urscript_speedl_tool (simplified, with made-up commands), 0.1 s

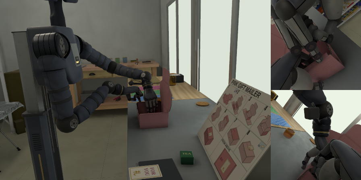R 3 350 1224, 47 86 20, 76 -51 41, 0, tips 21 45 80, 17 50 125, 6 44 74, -10 40 66, -22 39 60. L 59 416 1220, 5 100 -3, -7 4 100, 29, tips 15 -25 124, 21 -69 125, 4 -69 126, -12 -69 122, -27 -71 109. Base. Camera 442, -1 22 97, 100 6 0

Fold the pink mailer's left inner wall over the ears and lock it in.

right: speedl(in_tool([-0.006, -0.013, 0.013, 0.00, 0.00, 0.00]), a=5)
right: rq_move(255)
right: set_thumb([0.000, 0.000, 0.000])
right: set_index([0.000, 0.000, 0.000])
right: set_middle([0.000, 0.000, 0.000])
right: set_ring([0.000, 0.000, 0.000])
right: set_little([0.000, 0.000, 0.000])
left: speedl(in_tool([0.000, 0.000, 0.000, 0.00, 0.00, 0.00]), a=5)
left: rq_move(180)
left: set_thumb([0.000, 0.000, 0.000])
left: set_index([0.000, 0.000, 0.000])
left: set_middle([0.000, 0.000, 0.000])
left: set_ring([0.000, 0.000, 0.000])
left: set_little([0.000, 0.000, 0.000])
set_base([0.000, 0.000, 0.00])
